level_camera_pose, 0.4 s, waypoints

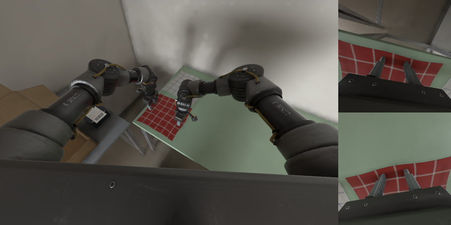R 79 701 374, 0 100 0, -52 0 -86, 50. L -120 701 499, 0 100 0, 52 0 86, 50. Base. Head 3 58. Camera 1515, 0 85 53, 100 0 0
R520675344500600500448500414050 L470675375500600500552500586050 B500500500 E500500

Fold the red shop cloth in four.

R520676344500600500448500415044 L470676375500600500552500586044 E499500
